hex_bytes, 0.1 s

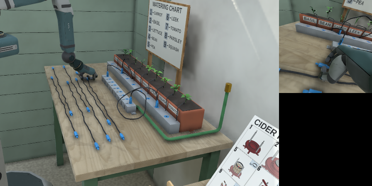R -285 605 1585, -11 89 44, 98 3 18, 10, tips 18 29 106, 17 65 108, 6 43 74. Base. Camera 1427, 2 39 92, 100 -6 0

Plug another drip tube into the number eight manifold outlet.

7F07EF818800800800E4E800800800800800800800800800800800800
